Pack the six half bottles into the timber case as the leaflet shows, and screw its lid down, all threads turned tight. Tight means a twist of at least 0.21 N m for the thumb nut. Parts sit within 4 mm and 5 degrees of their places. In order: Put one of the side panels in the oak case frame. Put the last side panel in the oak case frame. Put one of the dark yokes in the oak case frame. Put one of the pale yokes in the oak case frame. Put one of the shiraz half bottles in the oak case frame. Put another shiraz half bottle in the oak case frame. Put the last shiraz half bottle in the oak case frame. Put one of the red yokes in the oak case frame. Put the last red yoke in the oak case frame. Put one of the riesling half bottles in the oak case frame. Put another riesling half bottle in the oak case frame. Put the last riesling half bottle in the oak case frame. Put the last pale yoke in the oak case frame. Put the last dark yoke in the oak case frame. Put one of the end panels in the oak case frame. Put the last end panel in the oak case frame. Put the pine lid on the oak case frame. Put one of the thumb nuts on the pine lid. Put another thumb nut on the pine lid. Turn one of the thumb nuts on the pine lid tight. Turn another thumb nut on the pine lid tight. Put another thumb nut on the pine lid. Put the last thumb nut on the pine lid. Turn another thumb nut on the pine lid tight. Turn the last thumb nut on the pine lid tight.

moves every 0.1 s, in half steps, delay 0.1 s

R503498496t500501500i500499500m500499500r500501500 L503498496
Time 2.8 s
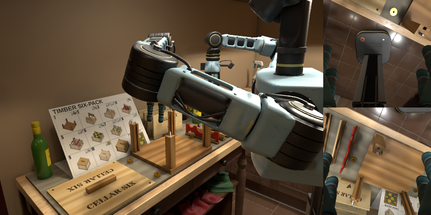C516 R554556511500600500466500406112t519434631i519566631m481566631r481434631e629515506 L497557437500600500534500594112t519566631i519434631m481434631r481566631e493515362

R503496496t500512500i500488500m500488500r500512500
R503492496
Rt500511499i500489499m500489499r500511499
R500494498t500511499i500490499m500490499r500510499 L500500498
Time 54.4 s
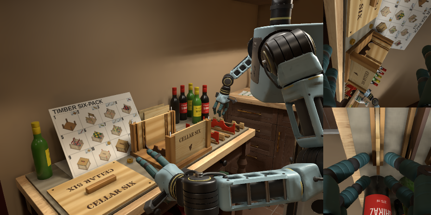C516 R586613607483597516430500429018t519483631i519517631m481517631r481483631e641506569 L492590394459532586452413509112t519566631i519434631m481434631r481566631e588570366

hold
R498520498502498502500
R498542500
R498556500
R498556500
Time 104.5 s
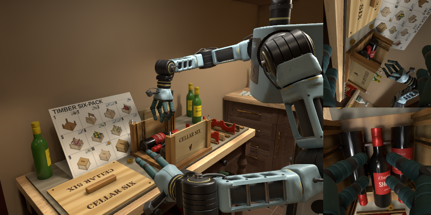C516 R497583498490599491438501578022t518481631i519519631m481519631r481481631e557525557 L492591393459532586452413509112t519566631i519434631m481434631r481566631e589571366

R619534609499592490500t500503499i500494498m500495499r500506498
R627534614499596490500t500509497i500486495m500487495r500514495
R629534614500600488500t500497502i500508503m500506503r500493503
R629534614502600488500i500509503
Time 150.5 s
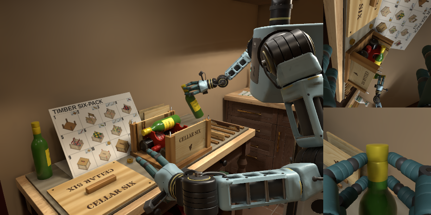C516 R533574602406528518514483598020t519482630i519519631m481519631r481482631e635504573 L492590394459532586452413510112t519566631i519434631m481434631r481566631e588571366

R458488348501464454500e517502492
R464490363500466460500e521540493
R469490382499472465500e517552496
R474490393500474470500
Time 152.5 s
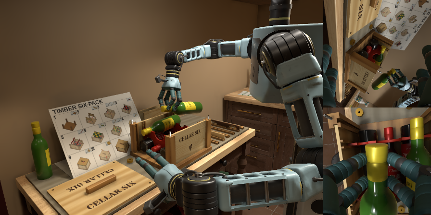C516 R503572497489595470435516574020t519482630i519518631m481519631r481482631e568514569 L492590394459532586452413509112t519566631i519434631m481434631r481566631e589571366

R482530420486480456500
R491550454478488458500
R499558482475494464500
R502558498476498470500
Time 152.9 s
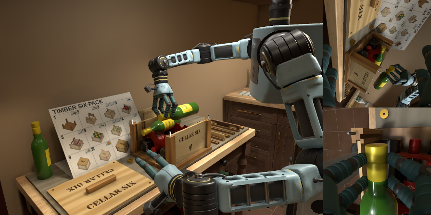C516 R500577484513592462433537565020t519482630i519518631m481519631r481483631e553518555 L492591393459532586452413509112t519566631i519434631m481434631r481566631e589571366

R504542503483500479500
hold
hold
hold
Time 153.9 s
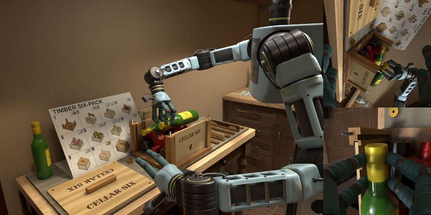C516 R501584484523585453437550560020t519482630i519518631m481520631r481483631e552525552 L492590394459532586452413509112t519566631i519434631m481434631r481566631e589571366

R515536494509508491500
R517550492509508493500
R517556492e498516490
R515554494e496516487
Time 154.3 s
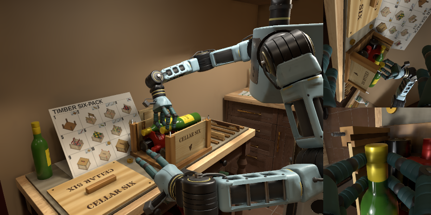C516 R503591483523586454441550564020t519482630i519518631m481519631r481483631e552528551 L492591393459532586452413509112t519566631i519434631m481434631r481566631e589571366

R511546496e498516488
R509538497e494514485
R504526499e496510487
R504514501e494504489
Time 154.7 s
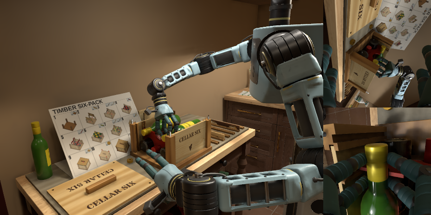C516 R504598482523586455441549564020t519482630i519518631m481520631r481483631e552530550 L492590393459532586452413509112t519566631i519434631m481434631r481566631e589571366

Re495502491
hold
hold
hold
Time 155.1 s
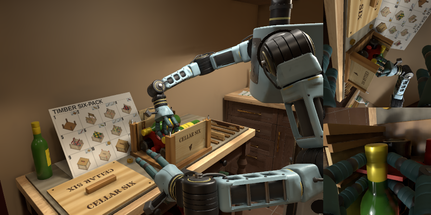C516 R504599482523586455441549564020t519482630i519518631m481519631r481483631e552531549 L492590393459532586452413509112t519566631i519434631m481434631r481566631e589571366

Rt500520492i499467482m499466480r499532482
R502500502t500509497i500485494m500484494r500514494
Rt500499500i500501500m500501500r500499500
Rt500498500i500503500m500503500r500497500
Rt500497500i500503500m500503500r500497500
R504498503500500500500i500502500
hold
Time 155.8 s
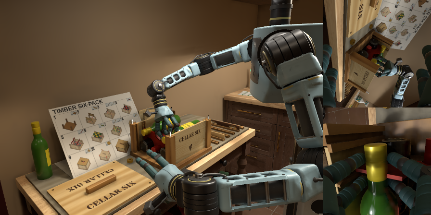C516 R504599483524586456441549564026t518478630i519521631m481522631r481479631e552531549 L492590393459532586452413509112t519566631i519434631m481434631r481566631e589571366

R501494504
R499480510
R493460519i500502500m500501500r500497500
R490432525t500500501
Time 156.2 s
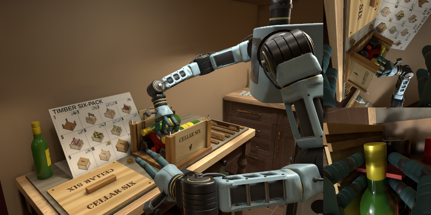C516 R503598483523586455441549564028t518477630i519522631m481523631r481479631e552530549 L492590393459532586452413509112t519566631i519434631m481434631r481566631e589571366

R490414525t500499501i500502500m500501500
R493414519
R499428510
R501452504t500499500
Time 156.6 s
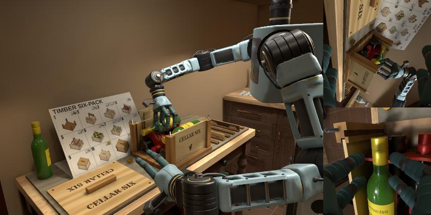C516 R501586487523586455441549564031t518476631i519524631m481524631r481476631e552524552 L492590393459532586452413509112t519566631i519434631m481434631r481566631e589571366

hold
hold
hold
hold
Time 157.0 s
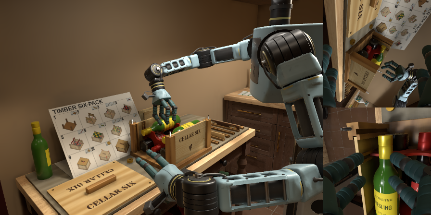C516 R501582487523586455441549564032t518476631i519524631m481524631r481476631e552523553 L492590393459532586452413509112t519566631i519434631m481434631r481566631e589571366

hold
hold
R504500503
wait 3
R515496520504500503500
R528494543510500503500
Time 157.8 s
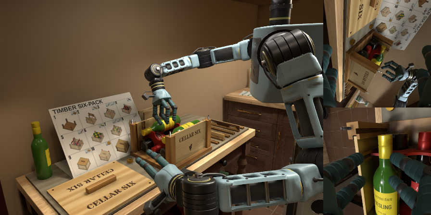C516 R502582487524586455441549564032t518476631i519524631m481524631r481476631e552523553 L492590393459532586452413509112t519566631i519434631m481434631r481566631e589571366

R547490576513500506500e548474558
R562486600517500509500
R575484620519500511500
R583482632521500511500
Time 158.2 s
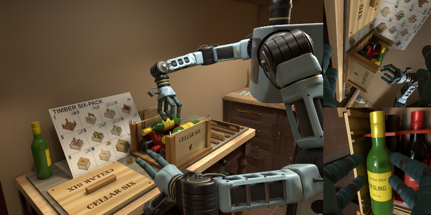C516 R509580501519591463439541568032t518476631i519524631m481524631r481476631e562519564 L492590393459532586452413509112t519566631i519434631m481434631r481566631e589571366

R589482639523500509500
R588482641523500509500
R588482643523500509500
R588484643523500509500
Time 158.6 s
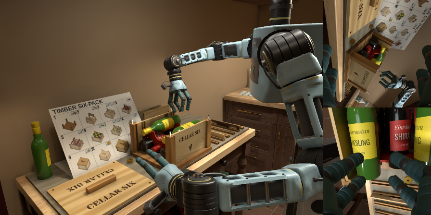C516 R522578523513595473437529572032t518476631i519524631m481524631r481476631e581515575 L492590394459532586452413509112t519566631i519434631m481434631r481566631e589571366

R590482643523500509500
R590482641523500509500
R590482641525500510500
R588482641525500510500
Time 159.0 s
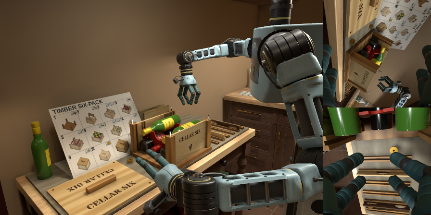C516 R535575545507599484436516575032t518476631i519524631m481524631r481476631e602512580 L492590394459532586452413509112t519566631i519434631m481434631r481566631e588571366

R583484634523500507500
R577486623521500507500
R562488598519500507500
R548490574515500506500e565498485
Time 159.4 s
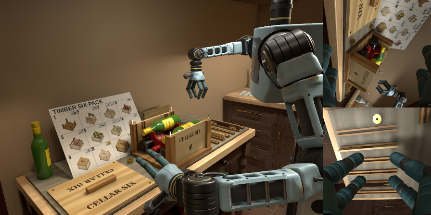C516 R545573563502600494436506577032t518476631i519524631m481524631r481476631e617511579 L492590394459532586452413509112t519566631i519434631m481434631r481566631e588571366

R530492543512500504500e540502492
R517496523
hold
hold
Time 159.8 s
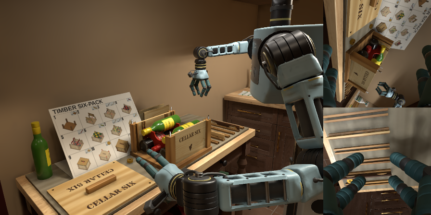C516 R550572570500600500436500577032t518476631i519524631m481524631r481476631e626511577 L492590394459532586452413509112t519566631i519434631m481434631r481566631e588571366

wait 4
R501498496
hold
hold
hold
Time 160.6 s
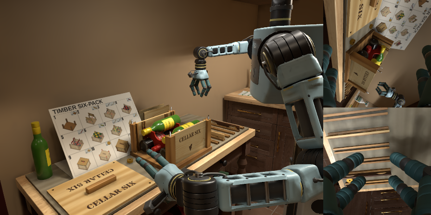C516 R550572570500600500436500577032t518476631i519524631m481524631r481476631e626511577 L492590394459532586452413509112t519566631i519434631m481434631r481566631e588571366

hold
B500501497
B501506490
B502512478
B503519465
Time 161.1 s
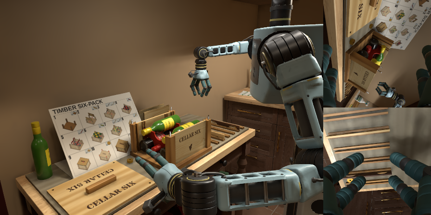C516 R551572570500600500437500577032t518476631i519524631m481524631r481476631e627511576 L492590395460532586452413510112t519566631i519434631m481434631r481566631e587571366

B504525454
B506530445
B507535436
B508538429
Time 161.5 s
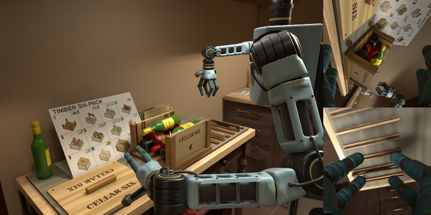C516 R562572567500600500447500585032t518476631i519524631m481524631r481476631e638511564 L481590400471532590454413516112t519566631i519434631m481434631r481566631e573571360

B509541423
B510543420
B510544418
R498500498 B509543419
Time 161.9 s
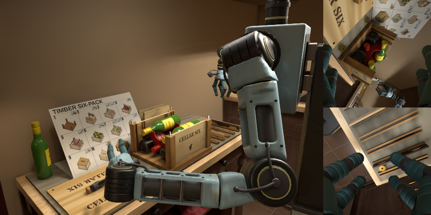C516 R580572559500600500466500594032t518476631i519524631m481524631r481476631e653511540 L466590414491532594458413525112t519566631i519434631m481434631r481566631e546571355

B509542421
B509540425
B508537431
B506533438
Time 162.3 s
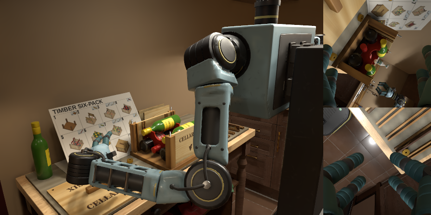C516 R599572545500600500491500600032t518476631i519524631m481524631r481476631e665511505 L451590433516532594466413535112t519566631i519434631m481434631r481566631e511571357

B505529447
B504523457
B503517469
B502510481
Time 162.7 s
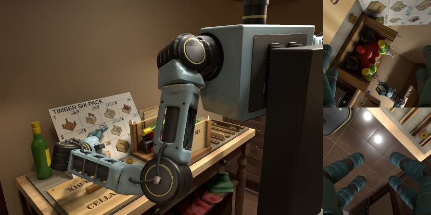C516 R607572535500600500506500600032t518476631i519524631m481524631r481476631e668511487 L445591446529532590471413540112t519566631i519434631m481434631r481566631e495571361

hold
hold
hold
hold
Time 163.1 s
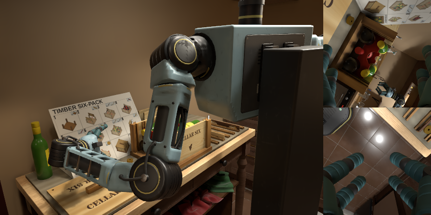C516 R608572534500600500508500600032t518476631i519524631m481524631r481476631e668511486 L444590448531532590472413540112t519566631i519434631m481434631r481566631e494571361

hold
hold
L492500501496494512500t500493500i500507500m500507500r500493500
L485498506494486527500t500488500i500512500m500512500r500488500
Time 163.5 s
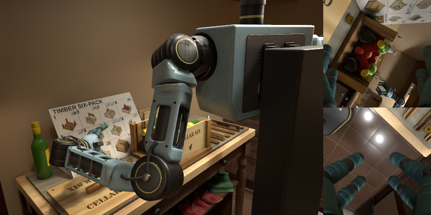C516 R609572534500600500508500600032t518476631i519524631m481524631r481476631e668511486 L444590448531532590472413540112t519566631i519434631m481434631r481566631e494571361

L474496514489476545500t500488500i500512500m500512500r500488500
L461496518487470559500t500489500i500511500m500511500r500489500
L450498523486466567500t500489500i500511500m500511500r500489500
L442498526485466573500t500489500i500511500m500511500r500489500
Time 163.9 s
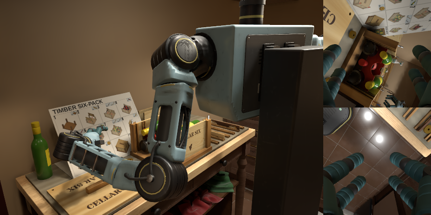C516 R609572534500600500508500600032t518476631i519524631m481524631r481476631e668511486 L440591450512542590488411543086t519550631i519448631m481448631r481552631e498571360

L435498527489468575500t500489500i500511500m500511500r500489500e528512516
L433498526490472577500t500489500i500511500m500511500r500489500e527514524
L430498524492476580500t500489500i500511500m500511500r500489500
L428498522492478580500t500489500i500511500m500511500r500489500
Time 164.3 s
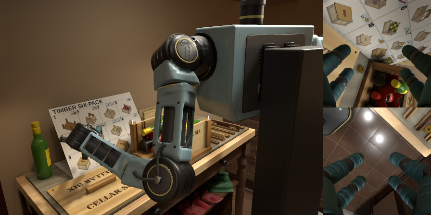C516 R609572534500600500508500600032t518476631i519524631m481524631r481476631e668511486 L430591454484547587511413549062t519538631i519460631m481460631r481540631e501572361

L425498517494482582500t500495500i500510500m500510500r500490500
L423498515494484582500t500496500i500505500m500505500r500495500
L422496509496488582500t500497499i500503499m500503499r500497499
L421494502496492578500t500491498i500511497m500511497r500489497
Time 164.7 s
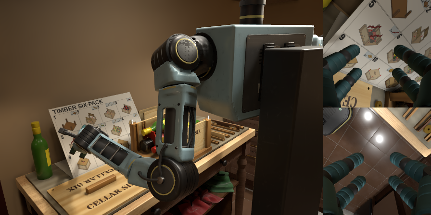C516 R609572534500600500508500600032t518476631i519524631m481524631r481476631e668511486 L417590458454535582544429555041t519528631i519471632m481471632r481529632e501574365

L430494498498494568500t500499500i500502500m500502500r500498500
L437494491499496559500
L444496486499498550500t500504501e336390419
L445498478499500546500e328374434
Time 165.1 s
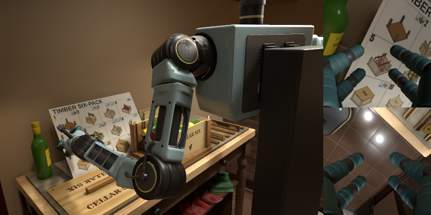C516 R609572534500600500508500600032t518476631i519524631m481524631r481476631e668511486 L406588459443516581566450556035t519526631i519474631m481474631r481526631e486566357

L438494469499502548500i500499500m500499500r500501500e345378469
L429486461502508557500e378402502
L420472452503516563500
L417464443504522567500
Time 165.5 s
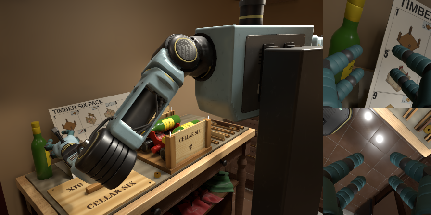C516 R609572534500600500508500600032t518476631i519524631m481524631r481476631e668511486 L396588454441501581577469556038t519527631i519473631m481473631r481527631e464549354

L423464446503524561500
L433468460503522551500
L449478490501516533500
L463486519
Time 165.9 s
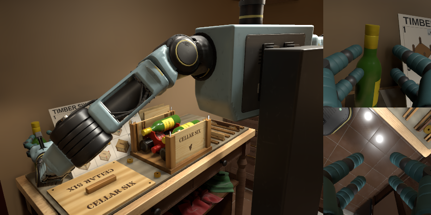C516 R609572534500600500508500600032t518476631i519524631m481524631r481476631e668510486 L386583447453484587588493547038t519527631i519473631m481473631r481527631e457545358

L478492527
L491496521500500502500
hold
hold
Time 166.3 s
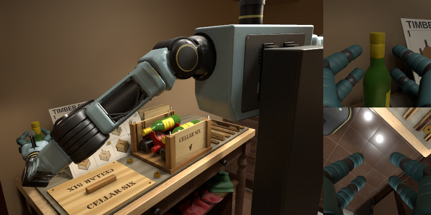C516 R609572534500600500508500600032t518476631i519524631m481524631r481476631e668510486 L381581450457481588590499543038t519527631i519473631m481473631r481527631e454547365

hold
hold
hold
hold
L503498496
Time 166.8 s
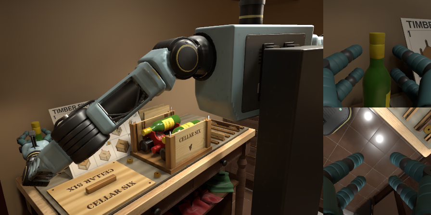C516 R609572534500600500508500600032t518476631i519524631m481524631r481476631e668510486 L381581450457481588590499544038t519527631i519473631m481473631r481527631e455547365

hold
hold
hold
hold
L494498513
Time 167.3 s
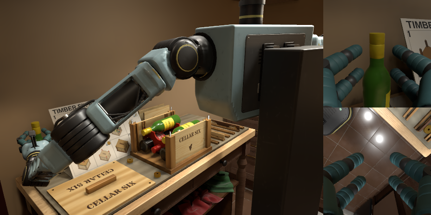C516 R609572534500600500508500600032t518476631i519524631m481524631r481476631e668510486 L381581450457481588590500544038t519527631i519473631m481473631r481527631e455547365

L486496528500500502500
L479496545
L474496553
L476498553
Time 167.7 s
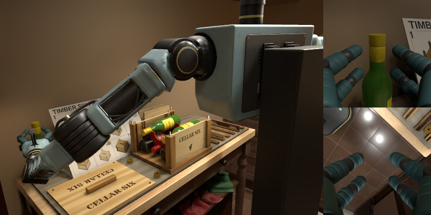C516 R609572534500600500508500600032t518476631i519524631m481524631r481476631e668510486 L379581455457481588590500543038t519527631i519473631m481473631r481527631e454548368

L479498543
L488498528e489500533
hold
hold
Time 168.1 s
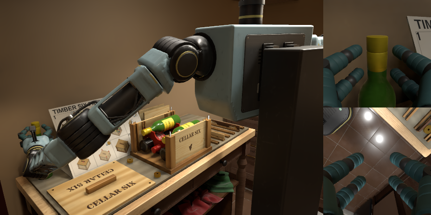C516 R609572534500600500508500600032t518476631i519524631m481524631r481476631e668510486 L375581461457481588590500543038t519527631i519473631m481473631r481527631e452550376

hold
hold
hold
Lt500494500i500506500m500506500r500494500
Lt500488500i500512500m500512500r500488500
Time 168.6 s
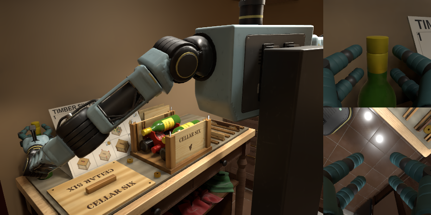C516 R609572534500600500508500600032t518476631i519524631m481524631r481476631e668511486 L375581462457481588590500544037t519527631i519473631m481473631r481527631e452550376

Lt500495500i500504500m500504500r500496500
Lt500492497i500513496m500513496r500487496
Lt500483492i500526488m500526488r500474488
Lt500474487i500538478m500537478r500462478
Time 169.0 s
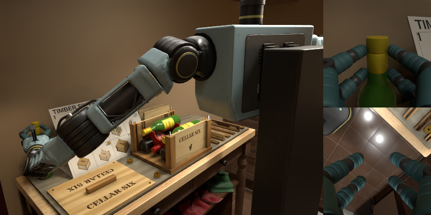C516 R609572534500600500508500600032t518476631i519524631m481524631r481476631e668511486 L375581462457481588590500544022t519519630i519481631m481481631r481519631e452550376

L500494498i500538478m500537478r500463478
L501474496
L501446496i500537477
L501406496
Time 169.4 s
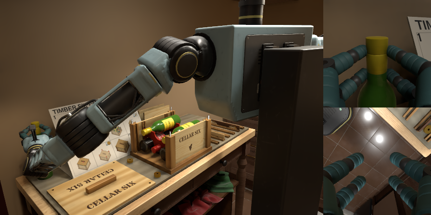C516 R609572534500600500508500600032t518476631i519524631m481524631r481476631e668511486 L375580462457481588590500544020t519518630i519481631m481482630r481518630e452549376

L503376496
L504354499
L506346501
L508350501500502502500
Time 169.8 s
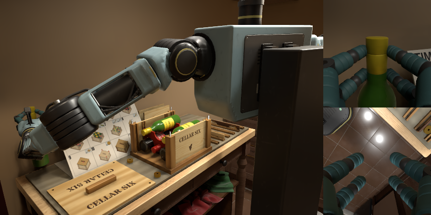C516 R608572534500600500508500600032t518476631i519524631m481524631r481476631e668511486 L374562461457481588590500544020t518518630i519481630m481482631r481518630e449540367

L512362502497502504500e485398463
L526396502491498507500e502436460
L541430498486494512500e521484455
L561462495478492515500
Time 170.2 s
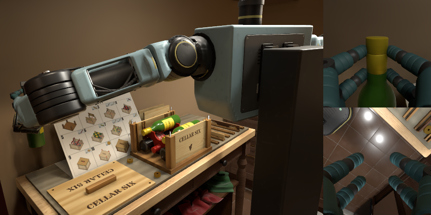C516 R608572534500600500508500600032t518476631i519524631m481524631r481476631e668511486 L376544461457483589590503544020t518518630i519481630m481482631r481518630e447525360

L584484492469490516500
L604502497464492511500
L618514509459496504500
L630520525458504498500
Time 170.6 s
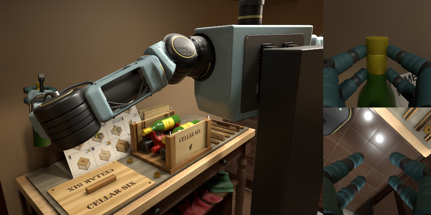C516 R608572534500600500508500600032t518476631i519524631m481524631r481476631e668511486 L388543461453495588587515547020t519518630i519481630m481482631r481518630e455533351

L643526542453512491500
L652528553452518485500e524548518
L659530560448524480500
L660530564449528478500
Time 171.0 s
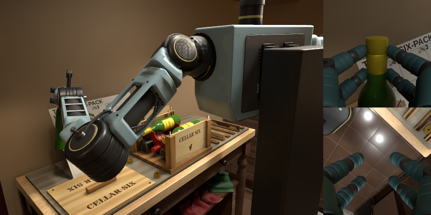C516 R608572534500600500508500600032t518476631i519524631m481524631r481476631e668511486 L409548468458520588590521538020t519518630i519481630m481482631r481518630e467550351

L662530569449532478500
L661528571448536480500
L659528572450538480500e405434583
L655528572450540482500e419460609
